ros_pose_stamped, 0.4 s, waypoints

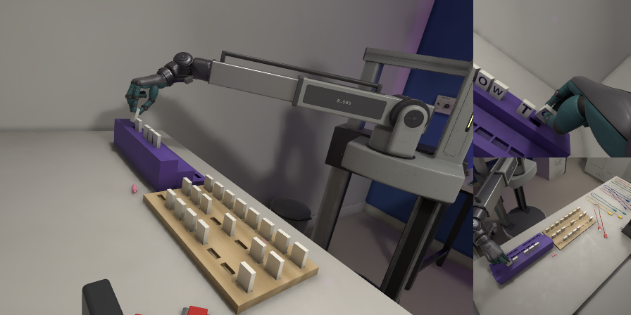R 555 -689 969, 35 0 -94, 90 -28 33, 5, tips 16 38 121, 23 59 122, 6 57 123, -8 28 64, -17 31 56. Base. Camera 1192 92 1200, -81 -49 -33, -56 81 17
pose: {position: {x: 0.5550, y: -0.6894, z: 0.9693}, orientation: {x: 0.786, y: 0.592, z: 0.141, w: 0.106}}
gripper: {position: 0.0052}
thumb: {thumb_x: 0.0157, thumb_y: 0.0377, thumb_z: 0.1209}
index: {index_x: 0.0234, index_y: 0.0588, index_z: 0.1220}
middle: {middle_x: 0.0059, middle_y: 0.0569, middle_z: 0.1225}
ring: {ring_x: -0.0076, ring_y: 0.0284, ring_z: 0.0645}
little: {little_x: -0.0166, little_y: 0.0308, little_z: 0.0565}
base: {forward: 0.0000, left: 0.0000, turn_left: 0.000}

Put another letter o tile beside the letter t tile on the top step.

pose: {position: {x: 0.5553, y: -0.6892, z: 0.9603}, orientation: {x: 0.786, y: 0.592, z: 0.141, w: 0.106}}
gripper: {position: 0.0000}
thumb: {thumb_x: 0.0147, thumb_y: 0.0507, thumb_z: 0.1159}
index: {index_x: 0.0224, index_y: 0.0525, index_z: 0.1203}
middle: {middle_x: 0.0053, middle_y: 0.0480, middle_z: 0.1183}
ring: {ring_x: -0.0080, ring_y: 0.0284, ring_z: 0.0638}
little: {little_x: -0.0162, little_y: 0.0310, little_z: 0.0574}
